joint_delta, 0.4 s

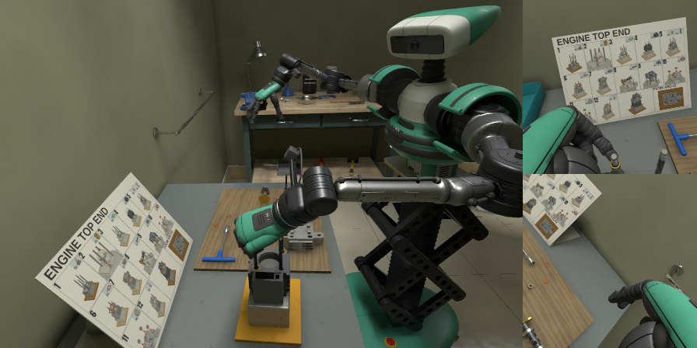R joints 92 68 -67 113 76 -78 35, 508 -245 321, 0 1 -100, 98 17 1, 96, tips 15 -13 123, 23 104 125, 6 106 125, -10 40 66, -22 39 59. L joints 90 64 -82 71 108 -54 12, 622 358 235, -1 -48 -88, -100 -3 3, 1, tips 15 -35 124, 16 -58 126, 7 -44 69, -10 -41 61, -22 -40 55. Torso joints 278. Base. Camera 655 871 646, -10 -89 -44, -99 13 -4

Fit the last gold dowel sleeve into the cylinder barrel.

R500500500501500500500500t500500500i500501500r500500500l501500499 L445499502499509549474499t501498499i500504499m500500500r500500500l501500500 B500500500
